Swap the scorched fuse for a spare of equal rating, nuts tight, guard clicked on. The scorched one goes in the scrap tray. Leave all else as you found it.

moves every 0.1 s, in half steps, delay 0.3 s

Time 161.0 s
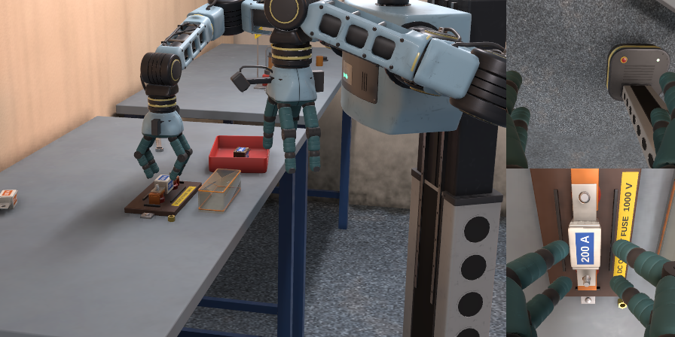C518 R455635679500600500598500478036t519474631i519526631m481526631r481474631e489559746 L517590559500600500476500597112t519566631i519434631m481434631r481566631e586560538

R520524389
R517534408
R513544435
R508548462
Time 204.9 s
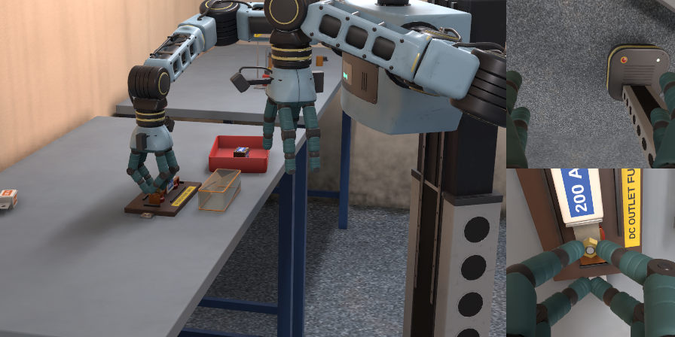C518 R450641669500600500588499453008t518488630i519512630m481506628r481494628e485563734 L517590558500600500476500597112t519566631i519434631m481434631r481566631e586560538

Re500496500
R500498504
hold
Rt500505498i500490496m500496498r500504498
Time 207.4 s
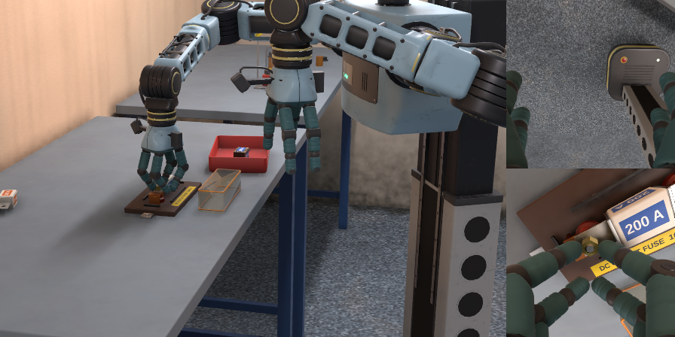C518 R456641670500600500566500575012t518486630i519514630m481508628r481491629e485563737 L517590558500600500476500597112t519566631i519434631m481434631r481566631e586560538

R501500503498504499500t500500501m500501502
R499500502498512499500t500501499i500495499m500498499r500502499
R497500501500534500500t500505498i500489496m500491496r500508496
R493500496500562500500t500508496i500485494m500487493r500513493
R488498494500594500500t500506497i500489496m500492496r500508496e496502487
R483498494500624500500t500506498i500490497m500494498r500507498e495500484
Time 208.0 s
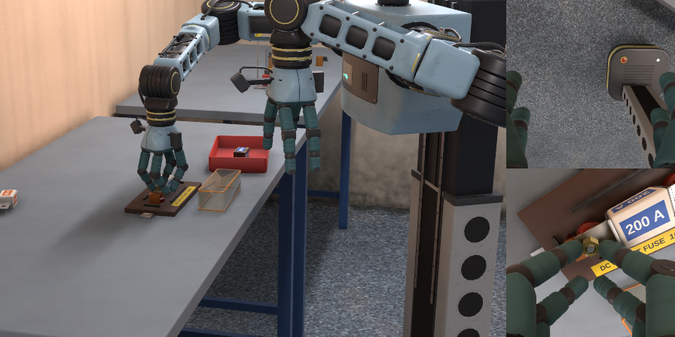C518 R456641670500600500567500574012t518486631i519514630m481510630r481490630e485563737 L517590558500600500476500597112t519566631i519434631m481434631r481566631e586560538

R479498496500644500500t500507498i500489496m500493497r500508497e495498484
R478498500500654500500t500508497i500487494m500491496r500510496e496500487
R477498506500658500500i500486494m500490495r500510495e497500492
R478500512500660500500t500509497i500485494m500489495r500510495e497500496
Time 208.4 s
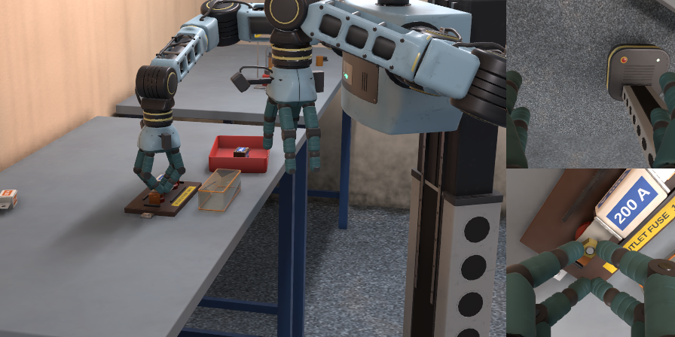C518 R454641669500600500593500538009t518487630i519512630m481506628r481494628e485564736 L517590558500600500476500597112t519566631i519434631m481434631r481566631e586560538

R480498517500660500500e501496498
R485498521502660501500e502496505
R488498519502632501500e501496503
R493498514500586500500
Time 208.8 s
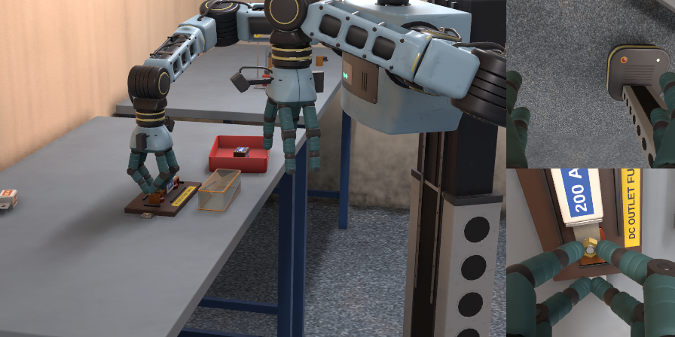C518 R450641669501600500588499453008t518488630i519512630m481506629r481494629e485564734 L517590558500600500476500597112t519566631i519434631m481434631r481566631e586560538

hold
hold
R501500503
hold
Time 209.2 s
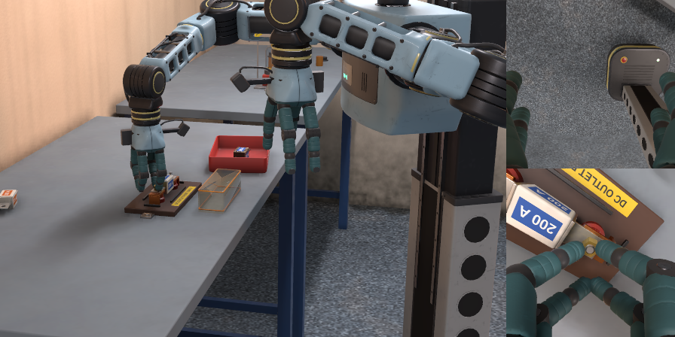C518 R448641671500600500532500405008t518488630i519512630m481506629r481494629e485563735 L517590558500600500476500597112t519566631i519434631m481434631r481566631e586560538

hold
R501498503500498500500t500506498i500488495m500492497r500508497
R502498501502490501500t500502499i500496498m500497499r500503499
R504498496499456502500t500499500i500501500m500501500r500499500
R507500490499418502500t500497500i500503500m500503500r500497500
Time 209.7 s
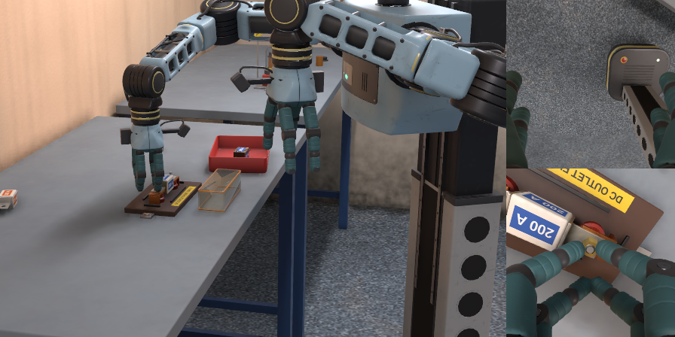C518 R448641672501600500526500403008t518488630i519512631m481506629r481494629e485563735 L517590558500600500476500597112t519566631i519434631m481434631r481566631e586560538

R513500487500380500500e501502489
R518500487500358500500t500498500e498500490
R522500488500348500500t500501500i500501500e498502495
R525498490500342500500t500501500e500502500
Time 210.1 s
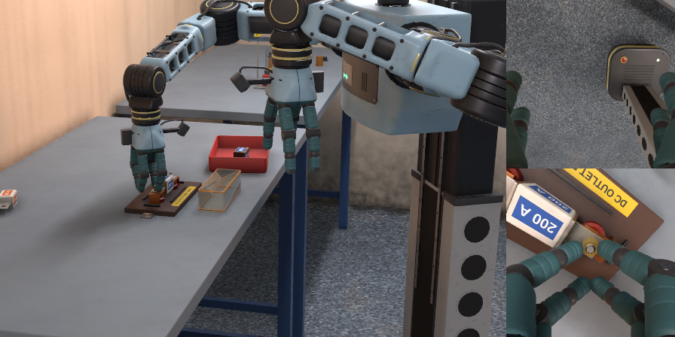C518 R448641671500600500544500410012t518486630i519514631m481508629r481493629e485563735 L517590558500600500476500597112t519566631i519434631m481434631r481566631e586560538

R527498496500340500500m500503500r500497500e502502505
R528498503500340500500t500499500m500505501r500495501e502502510
R527500509500340500500m500506501r500494501e503502513
R523500512500348500500m500504501e505496516
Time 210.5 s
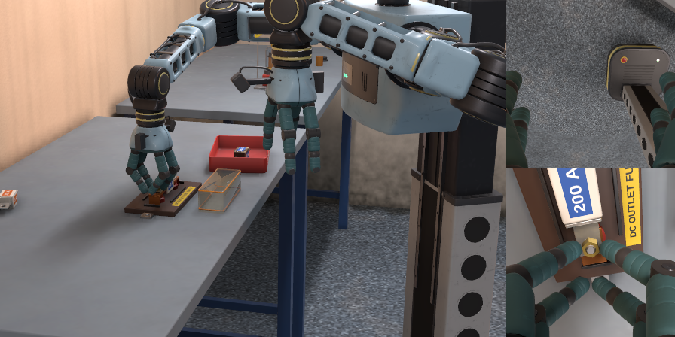C518 R451641669500600500595500470014t518485630i519516631m481509629r481491629e485563734 L517590558500600500476500597112t519566631i519434631m481434631r481566631e586560538

R517500511500390500500
R510500507500438500500
Rm500501501
Ri500502501
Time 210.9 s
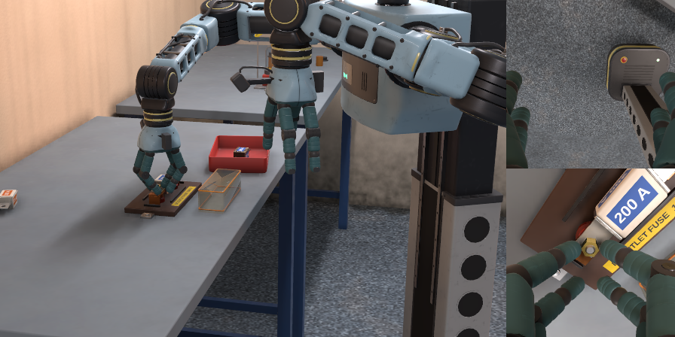C518 R455641669500600500583500555015t518484630i519516631m481514630r481486630e485563736 L517590559500600500476500597112t519566631i519434631m481434631r481566631e586560538

hold
Ri500503501
Rt500504501i500497501m500495500r500503501
R500498504i500496501
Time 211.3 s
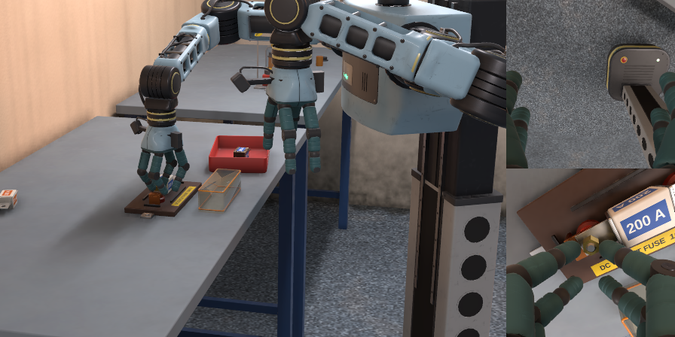C518 R456641670500600500566500576014t518484630i519515630m481515631r481485630e485563737 L517590558500600500476500597112t519566631i519434631m481434631r481566631e586560538

R500498504498506499500t500504500i500501500m500495500
R499498502498512499500t500502499i500497499m500498499r500502499
R497500501500532500500t500506497i500491496m500493497r500507497
R495500497500562500500t500509496i500485494m500488494r500512494
R489500495500594500500
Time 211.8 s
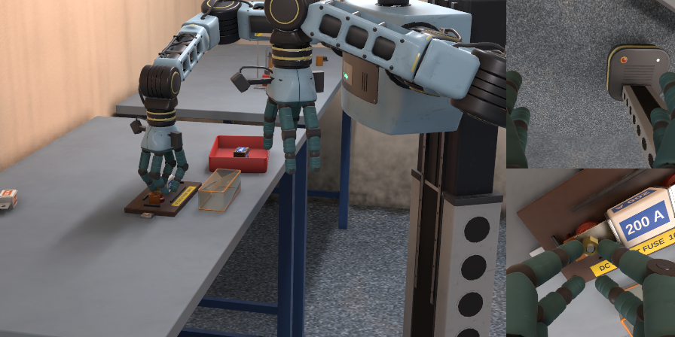C518 R456640670500600500566500575010t518487632i519513632m481511631r481487631e485563737 L517590558500600500476500597112t519566631i519434631m481434631r481566631e586560538

R482498495500624500500t501505498i500492497m500498499r500502499e496502487
R479498498500644500500i500493497r500501500e496500485
R477498502500654500500t501506498i500491496m500498499r500502499e496498487
R477498506500658500500t500507497i500489495m500496498r500505498e497500492
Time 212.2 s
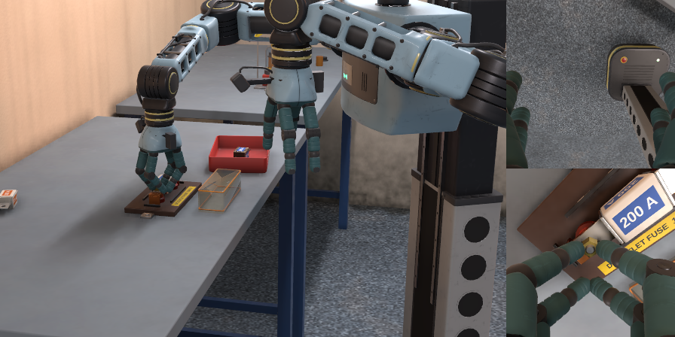C518 R455641669500600500585500553008t518488631i519512631m481505628r481493628e485564736 L517590558500600500476500597112t519566631i519434631m481434631r481566631e586560538

R478498512502660501500t500508496i500487494m500494497r500506497e500500496
R482498518502660501500t500509497i500485494m500493497r500508497e501496498
R485498521500660500500t500509496i500484493m500491496r500509496e502494505
R490498520500634500500
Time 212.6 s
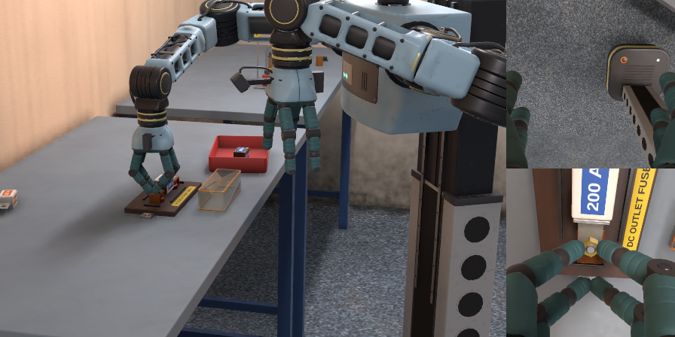C518 R451641669501600500597499474009t519488631i519513631m481506628r481493629e485564734 L517590558500600500476500597112t519566631i519434631m481434631r481566631e586560538

R495498515500586500500
Rm500492496
Rt500507497i500486494m500494497r500506497
R501498503t501504499i500491497m500499500r500501500
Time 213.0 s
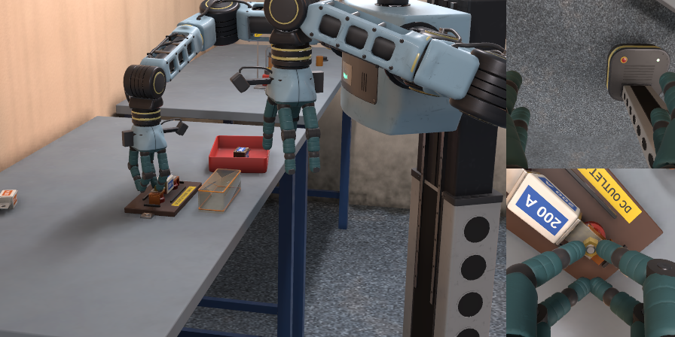C518 R448641671500600500543500410008t518488630i519512631m481505628r481494628e485563735 L517590558500600500476500597112t519566631i519434631m481434631r481566631e586560538

Rt501503499i500493497m500501500r500499500
Rt500503499i500494498
R501498503499498502500t500501499i500498499m500499499r500501499
R502498501499490502500t500499500i500501500m500500499r500500499
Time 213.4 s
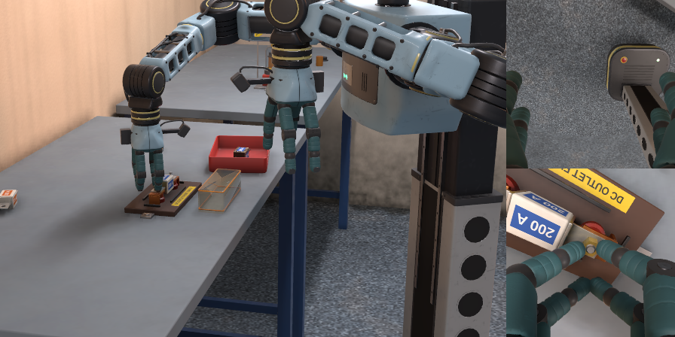C518 R448641672500600500526500403009t518488631i519513631m481506629r481493629e485563735 L517590558500600500476500597112t519566631i519434631m481434631r481566631e586560538

R504498496500458500500t500497500i500503500m500502500r500498500
R507500490500418500500
R513500487500382500500e497504487
R517500484500358500500m500504501r500497501e498502490
R522498487500348500500m500506502r500495502e500498496
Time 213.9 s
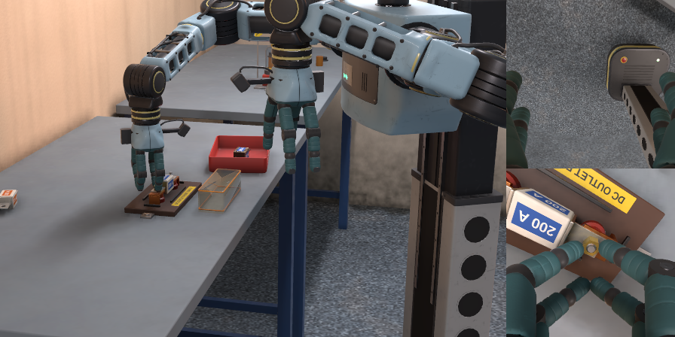C518 R448640672500600500533500405012t518486631i519515631m481507628r481492628e485563735 L517590559500600500476500597112t519566631i519434631m481434631r481566631e586560538

R525498490500342500500t500499500m500506502r500495502e499502497
R526498497500340500500e502500505
R528500503500340500500m500503501r500497501e502502510
R527500509500340500500e504502515
